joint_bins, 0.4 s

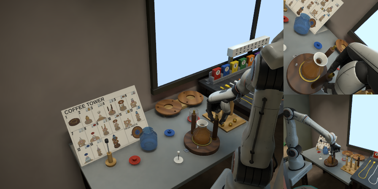R joints 67 -5 132 33 57 -113, 336 -307 149, 0 1 -100, 100 0 0, 13, tips 20 40 177, 23 86 178, 9 63 99, -14 59 88, -31 58 80. Torso joints 396. Base. Camera -83 663 935, 59 -62 -52, -75 -66 -7

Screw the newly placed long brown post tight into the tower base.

128 128 128 128 128 128 2 115 136 128 141 120 128 128 128 128 128 128 128 128 128 128 128 128 128 128
